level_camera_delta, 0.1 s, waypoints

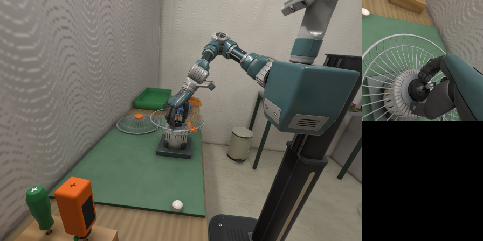R 12 315 674, 0 100 0, -76 0 -65, 48, tips 15 15 125, 24 78 125, 7 78 125, -10 40 66, -22 40 59. Base. Camera 464, 3 42 91, 100 -8 0

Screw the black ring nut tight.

R499500501499495500501t500500500m500500500r500500500l500500499 B499501500
